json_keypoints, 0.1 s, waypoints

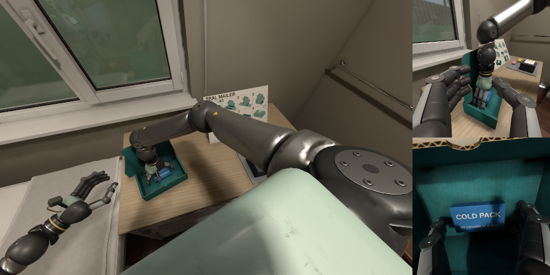R 534 16 23, 1 -1 -100, -3 100 -1, 126, tips 0 -76 145, 23 74 147, 0 74 147, -23 74 146. L 472 178 256, 46 -88 -8, -89 -46 -7, 38, tips 0 29 145, 23 -28 147, 0 -27 146, -23 -27 147. Base. Head -30 52. Camera 120 -35 778, 53 -31 -79, -50 -87 0
{"right": {"points": [532.9, 16.9, 143.1, 536.2, -57.0, 23.6, 531.7, 89.1, 22.5], "thumb": [0.0, -76.0, 145.0], "index": [23.0, 73.6, 146.6], "middle": [0.0, 73.7, 146.6], "ring": [-23.0, 74.1, 146.5]}, "left": {"points": [416.4, 284.4, 265.4, 445.9, 165.1, 253.7, 497.6, 191.7, 257.9], "thumb": [0.0, 29.0, 145.0], "index": [23.0, -27.6, 146.8], "middle": [0.0, -26.9, 146.3], "ring": [-23.0, -27.1, 146.8]}, "base": [0.0, 0.0, 0.000], "head": [-0.522, 0.908]}

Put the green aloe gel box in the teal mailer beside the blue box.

{"right": {"points": [533.1, 15.3, 152.1, 536.4, -57.7, 32.1, 531.8, 88.3, 32.1], "thumb": [0.0, -75.2, 144.6], "index": [23.0, 73.6, 146.5], "middle": [0.0, 73.4, 146.5], "ring": [-23.0, 73.4, 146.7]}, "left": {"points": [416.5, 284.1, 265.4, 446.2, 164.9, 253.7, 497.6, 191.3, 257.9], "thumb": [0.0, 29.2, 145.1], "index": [23.0, -27.8, 146.1], "middle": [0.0, -27.0, 146.2], "ring": [-23.0, -27.0, 146.7]}, "base": [0.2, -0.9, 0.000], "head": [-0.513, 0.908]}
